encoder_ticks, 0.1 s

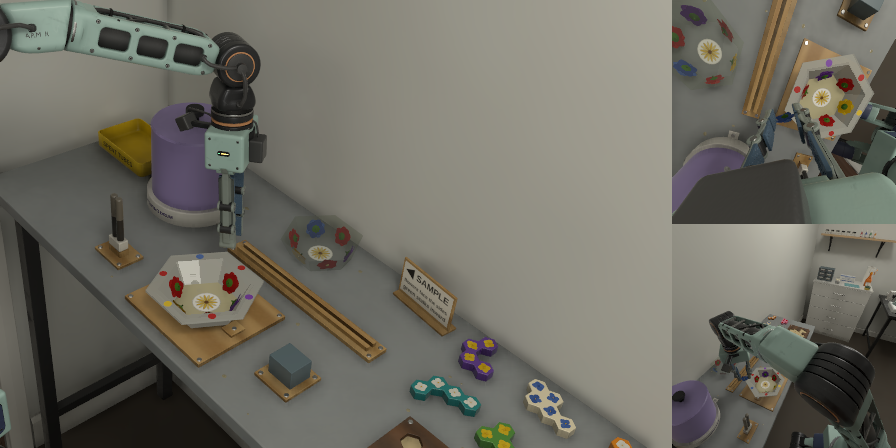R joints -18 29 -50 88 15 74 33, 488 -185 894, -8 -11 -99, -91 -39 12, 32. Torso joints 160. Base. Camera -395 -852 1724, 71 39 -59, 54 -83 11
1844,2377,1474,3050,2218,2892,2426,32,160,0,0,2048

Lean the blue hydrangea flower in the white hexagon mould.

1743,2393,1363,3098,2216,2890,2714,31,161,0,0,2048
